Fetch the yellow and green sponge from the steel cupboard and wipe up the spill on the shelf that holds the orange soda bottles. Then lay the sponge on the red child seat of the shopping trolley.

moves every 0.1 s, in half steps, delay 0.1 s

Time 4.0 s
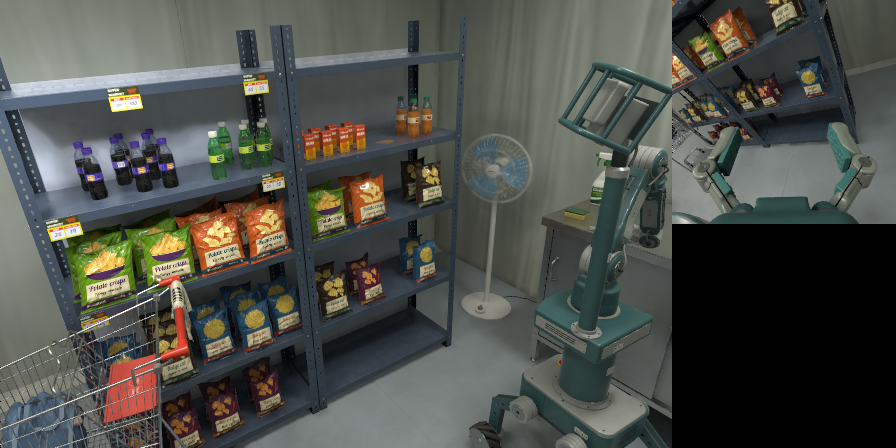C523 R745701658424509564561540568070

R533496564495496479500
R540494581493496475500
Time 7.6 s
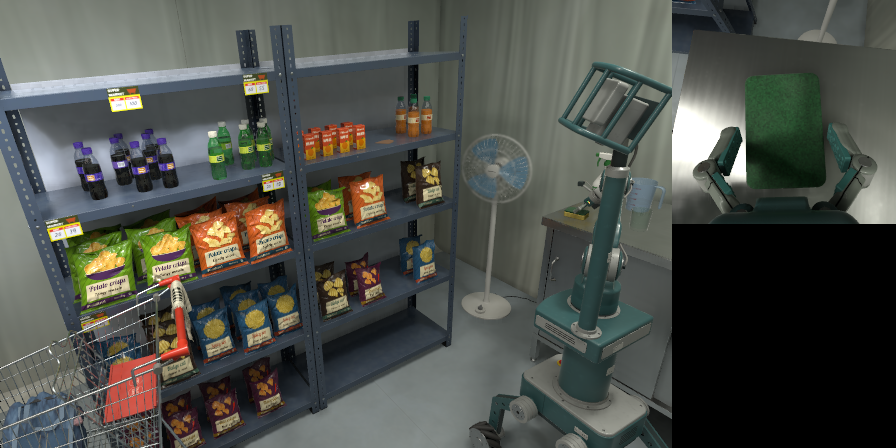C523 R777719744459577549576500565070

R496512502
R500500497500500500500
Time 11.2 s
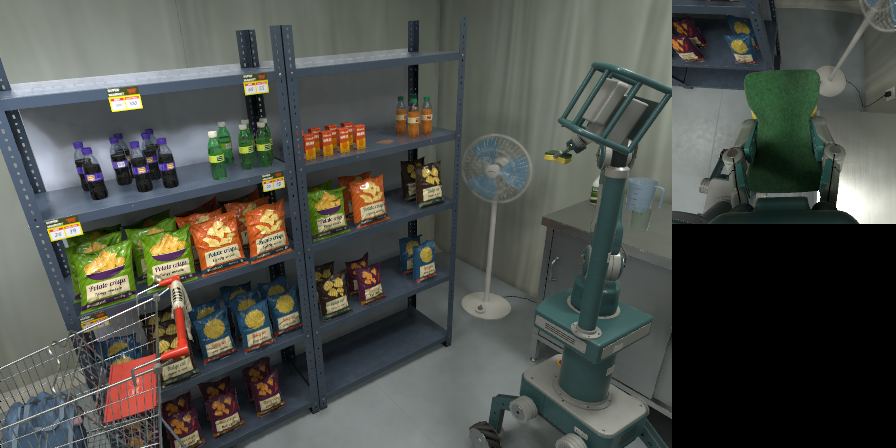C523 R729634714457570557580501560042

R437416454503502502500
R438418452503502502500
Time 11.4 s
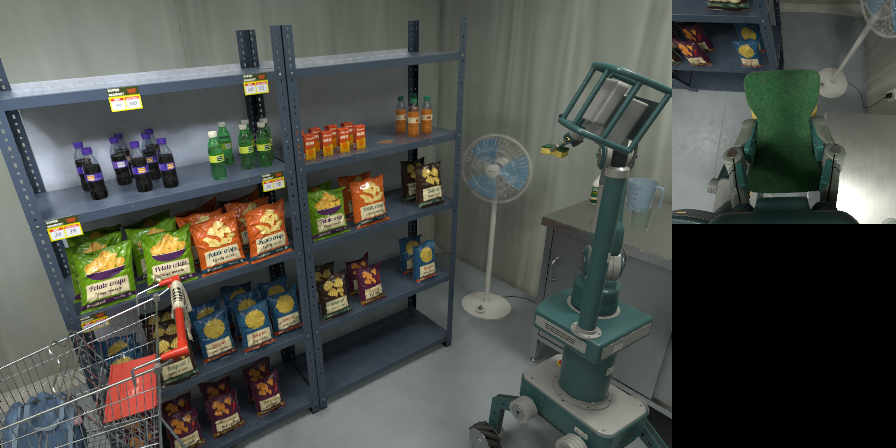C523 R724628711457570558581500559042

R437420451
R435420450502500501500
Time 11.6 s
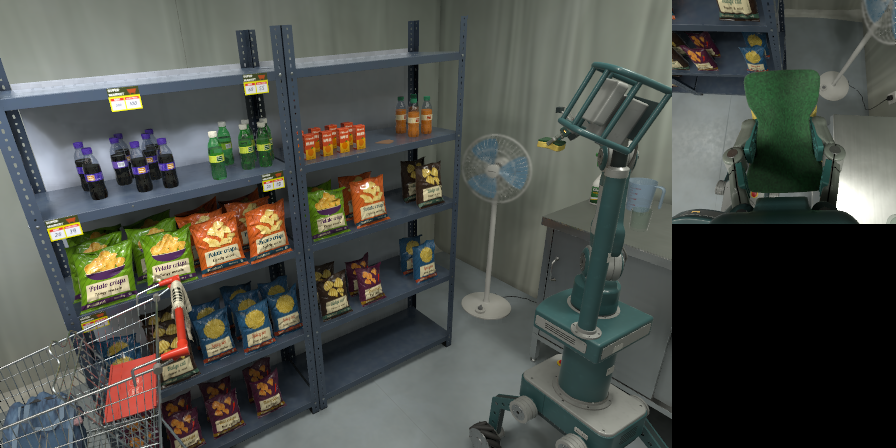C523 R715617705457569559581500558042

R435420450503500502500
R437420451
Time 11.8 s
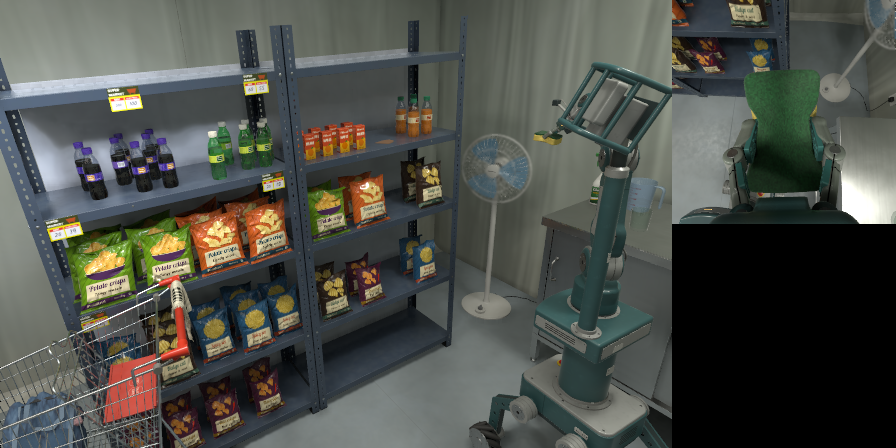C523 R709611701457568559581500558042

R435420453503500502500
R437422451
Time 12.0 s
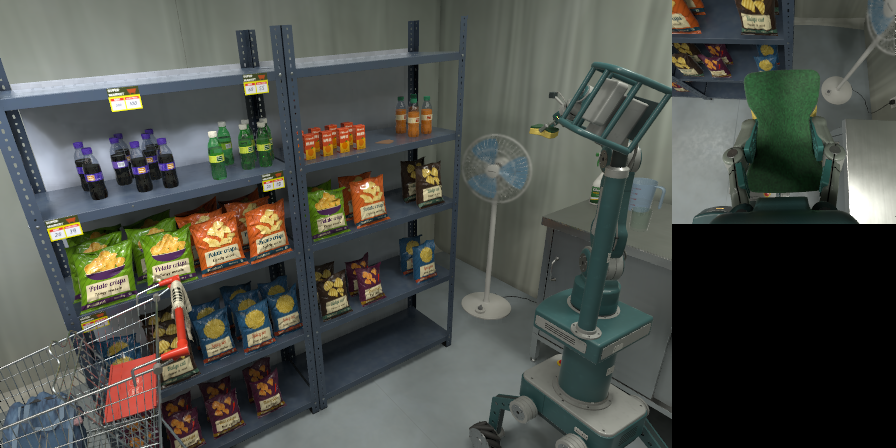C523 R702602696457567560581500558042

R438422450503500502500
R441422452
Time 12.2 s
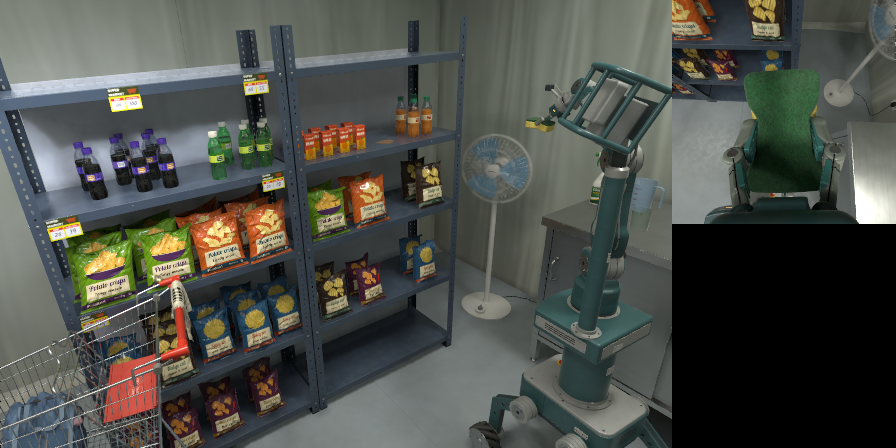C523 R693592689457566561581499558042

R452436460502500504500
R467454471502500504500
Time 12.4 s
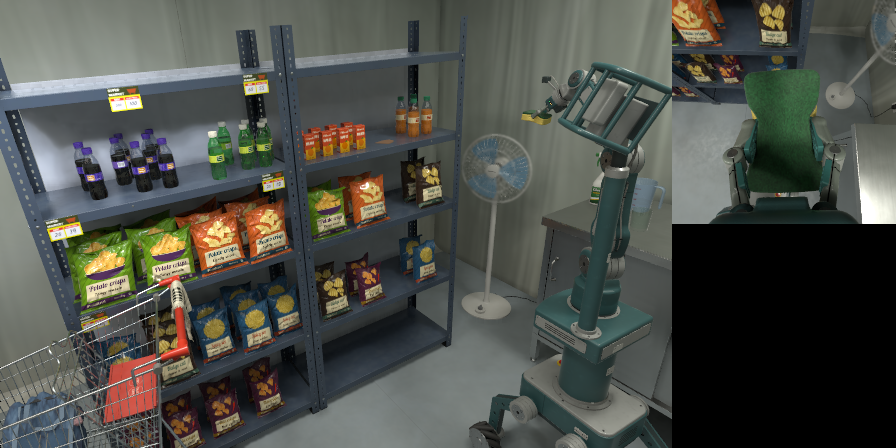C523 R689586686457565562582499558042

R483474483
hold
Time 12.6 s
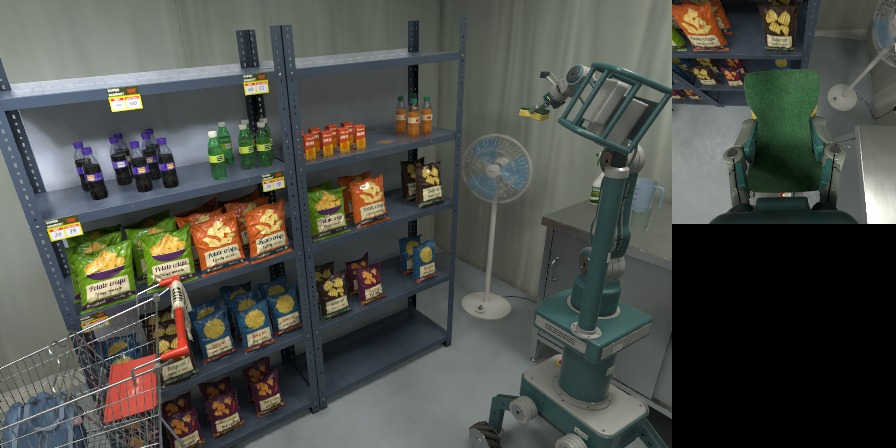C523 R685582683456564563582500558042

hold
hold
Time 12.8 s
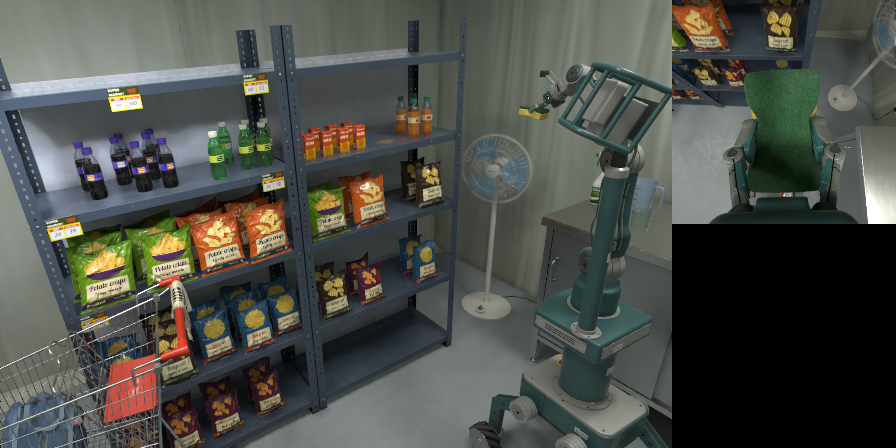C523 R685582683456564562582500558042

hold
hold
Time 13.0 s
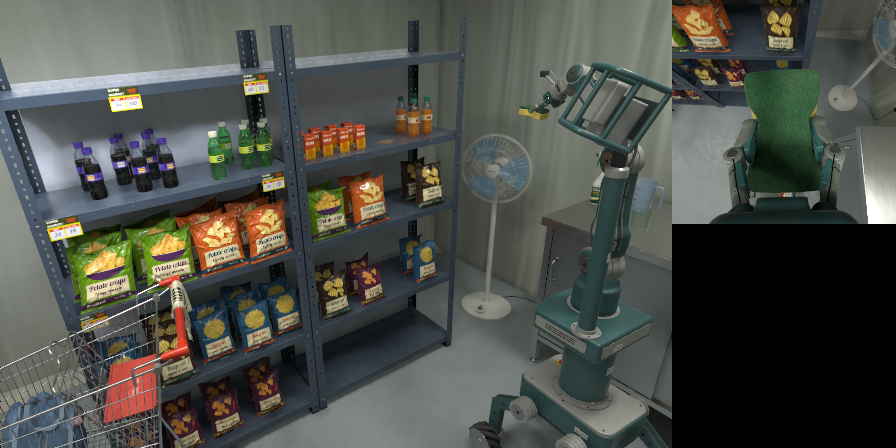C523 R685582683456564562582500558042

R504498501
hold
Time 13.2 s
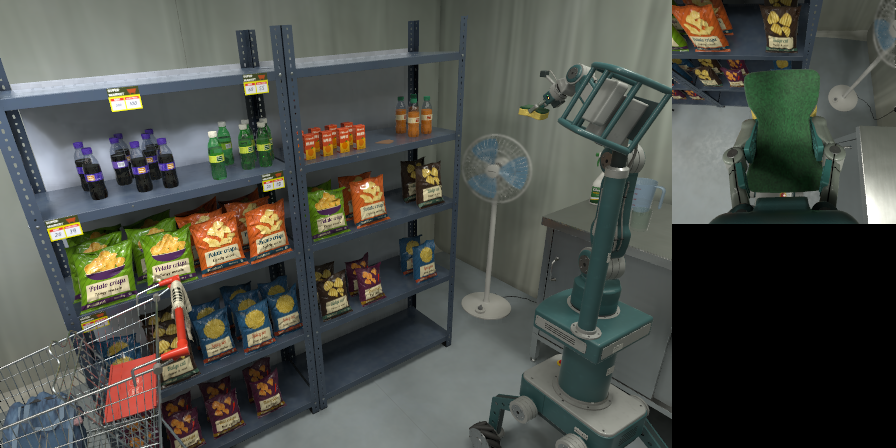C523 R685582683456564562582500558042

R504498501
hold
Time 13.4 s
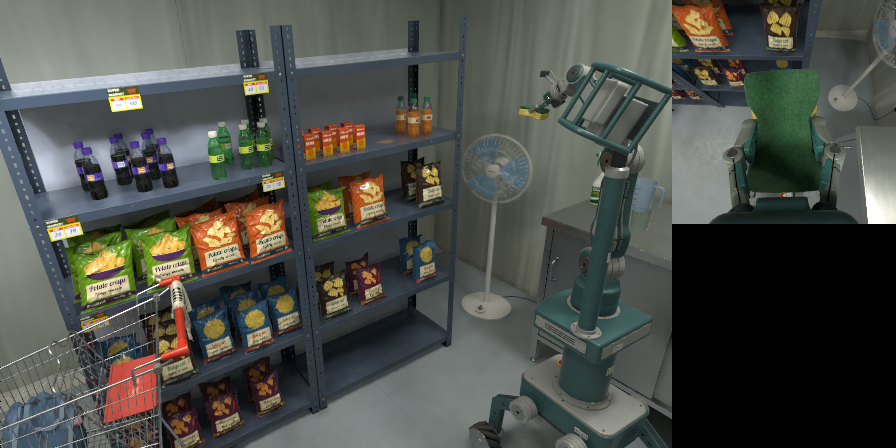C523 R686582683456564562582500558042

hold
hold
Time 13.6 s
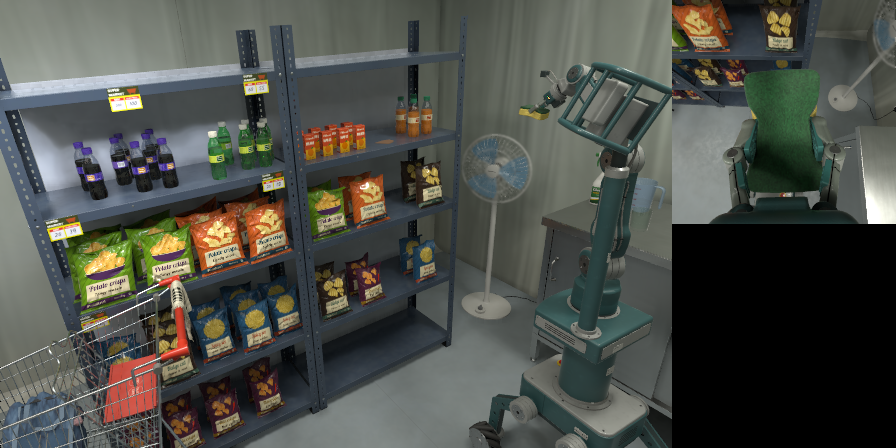C523 R686582683456564562582500558042

B501501501
B506504502
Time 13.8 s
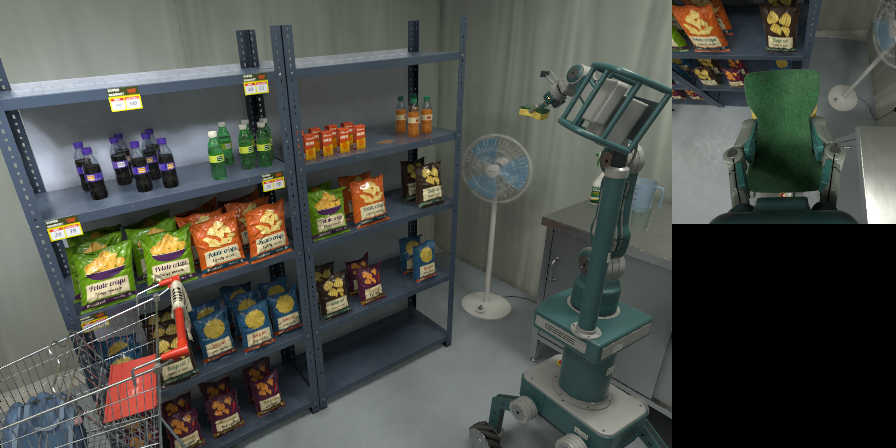C523 R686582683455564562581500558042

B514509504
B522514506
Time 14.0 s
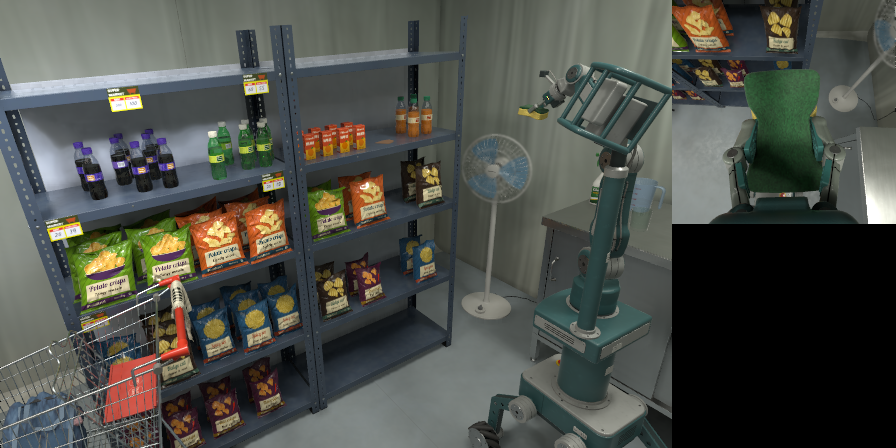C523 R684582684455564562581500558042

B529519509
B536523511
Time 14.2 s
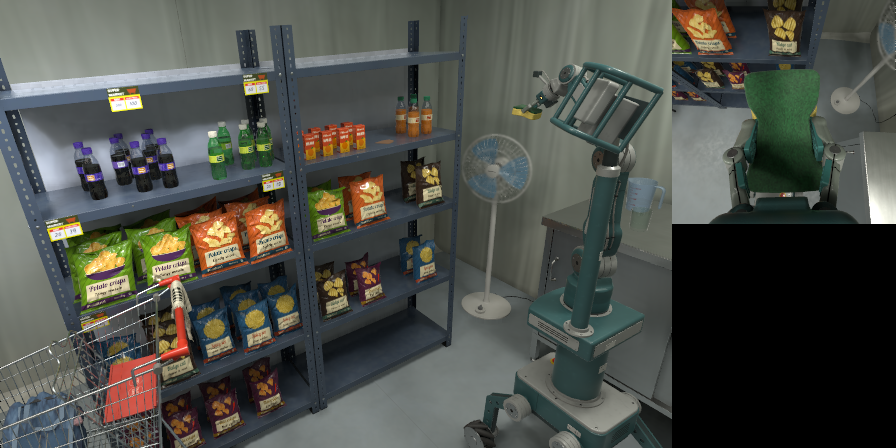C523 R678582687455564562581500559042

B542526513
B547530514
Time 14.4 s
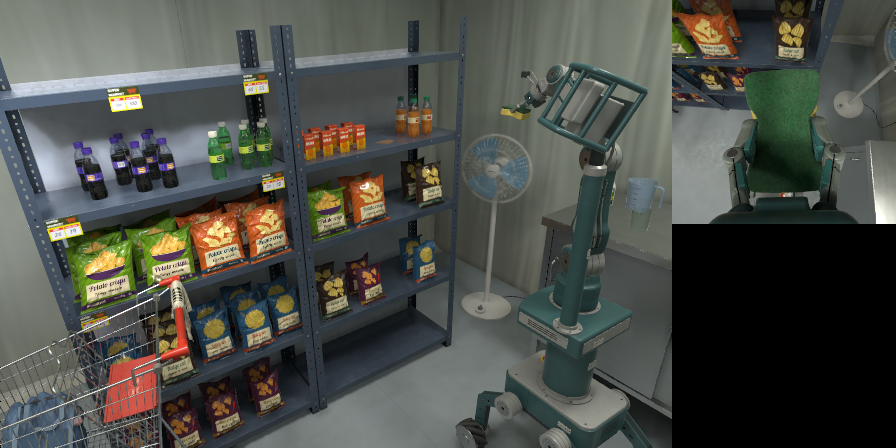C523 R664582692453564561579500561042

B551533516
B555535517
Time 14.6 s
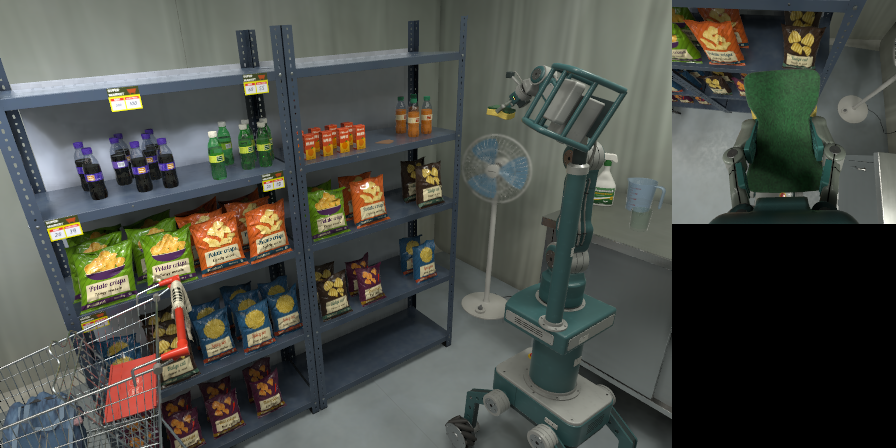C523 R654582696452564560578500562042

B558536517
B559537518
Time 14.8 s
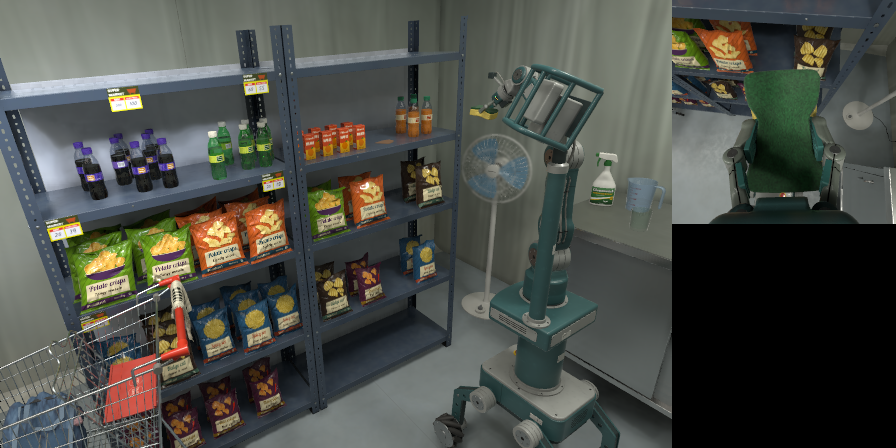C523 R638582701451564559577500564042

B559538518
B559538518
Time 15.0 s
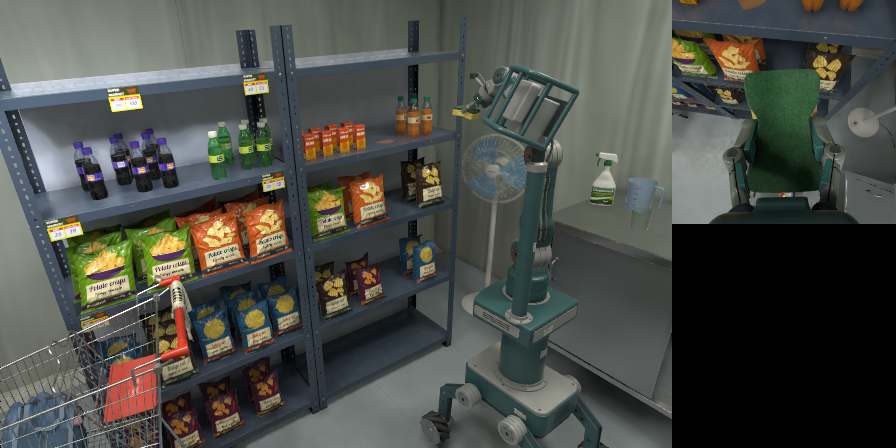C523 R622582707449564557575500566042

B558537518
B555535517
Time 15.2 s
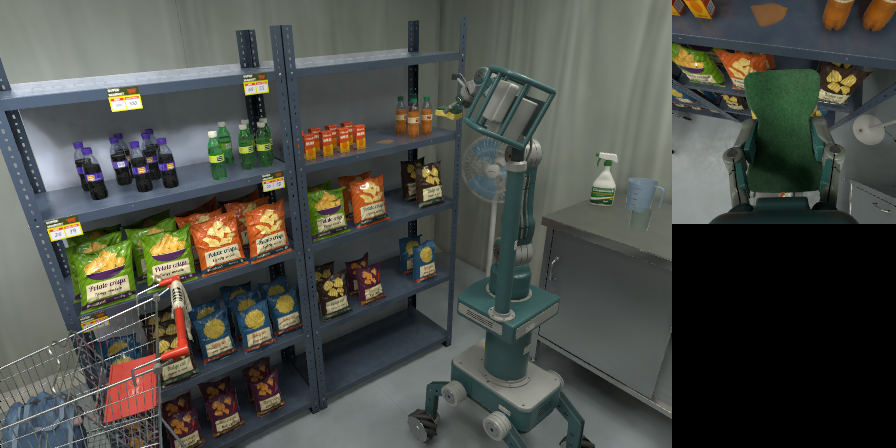C523 R601582713447564555573500569042

B551533516
B547530515
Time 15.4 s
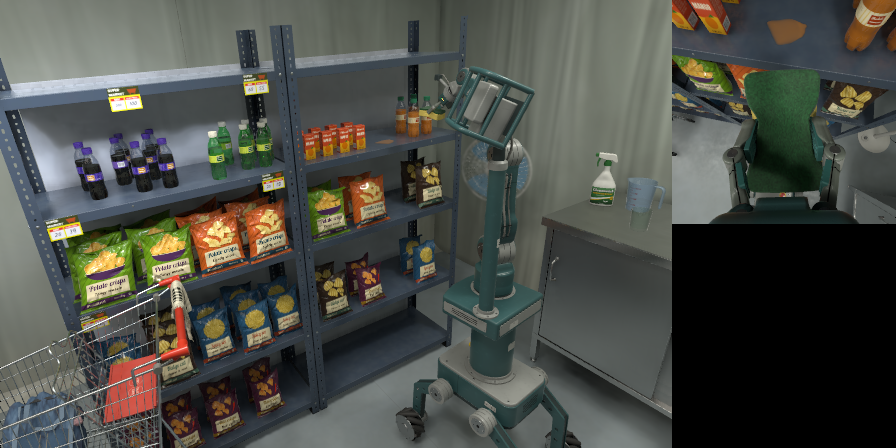C523 R590582716446564554571500570042

B542527513
B537523511
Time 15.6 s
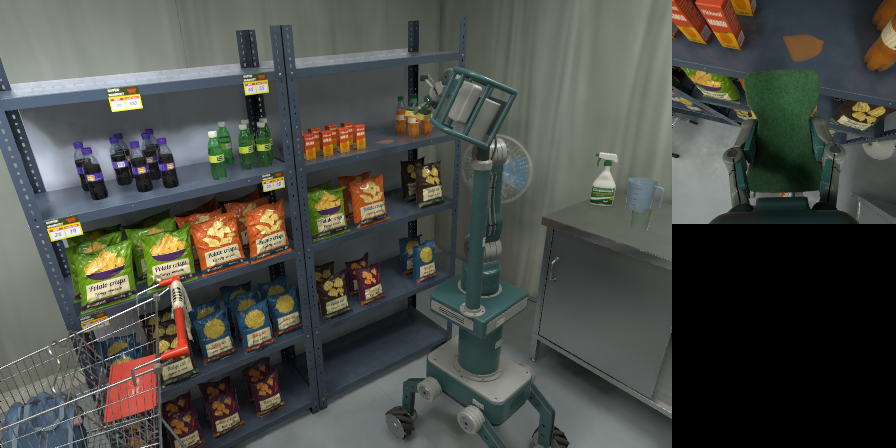C523 R576582719445564553570500572042

B530519509
B522514507
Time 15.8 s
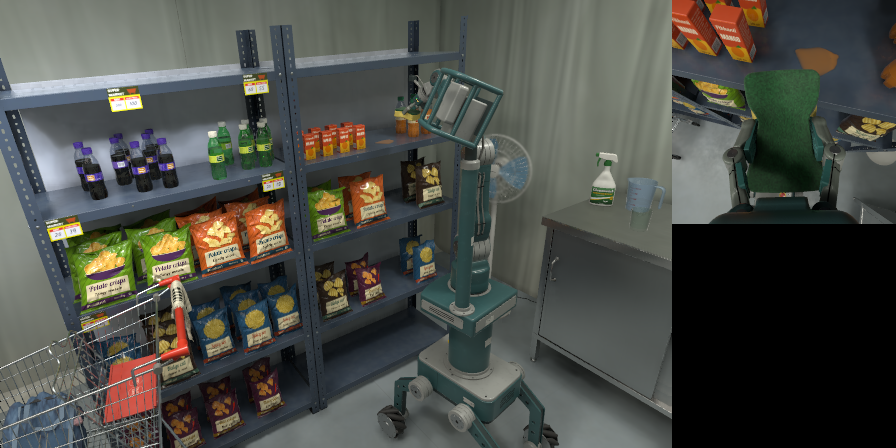C523 R564582722444564552568500573042

B514509505
B507504502
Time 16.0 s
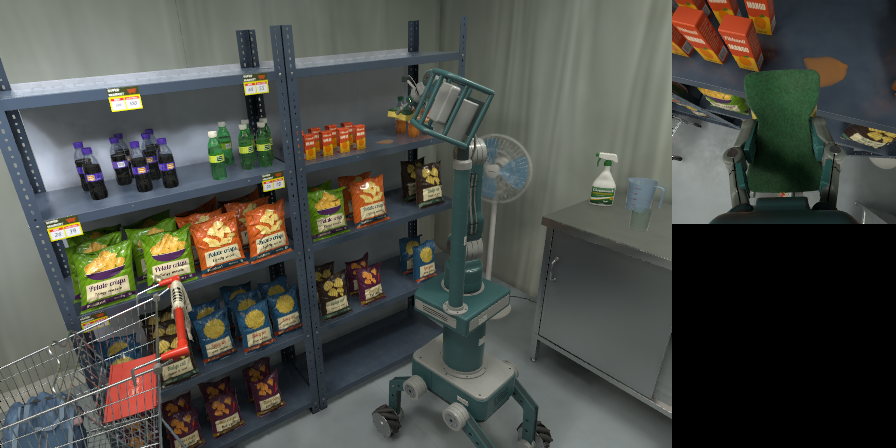C523 R560582722444564552568500573042

hold
hold
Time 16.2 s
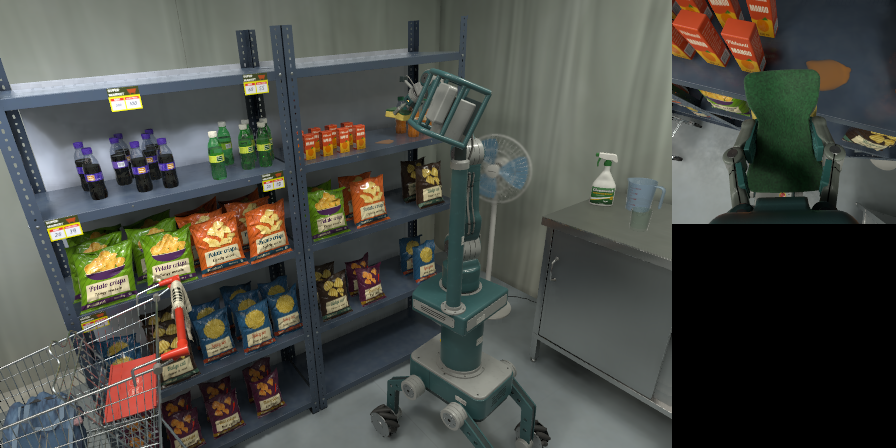C523 R559582723444564552568500573042

hold
hold
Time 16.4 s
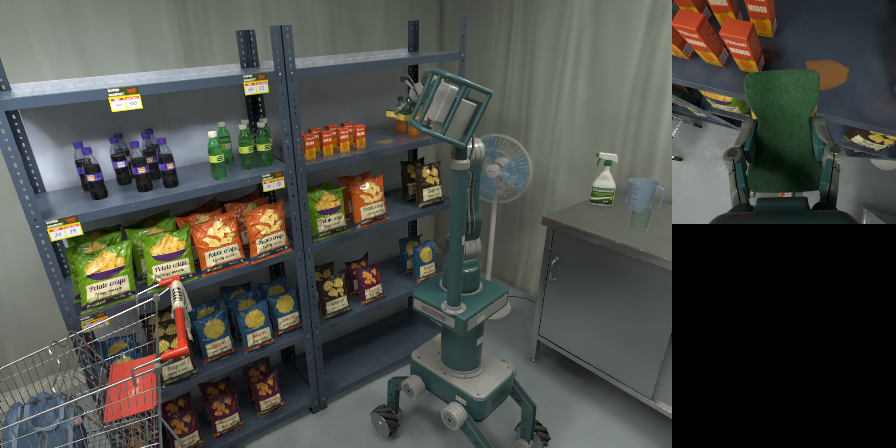C523 R560582723444564552568500573042

R492510511498500499500
R483524527495500496500
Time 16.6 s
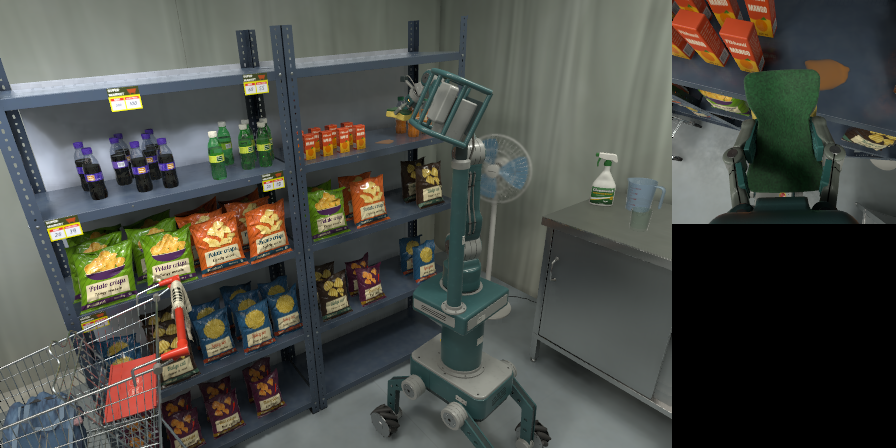C523 R559583724444565552568500574042

R471540546495502494500
R464546556493502492500
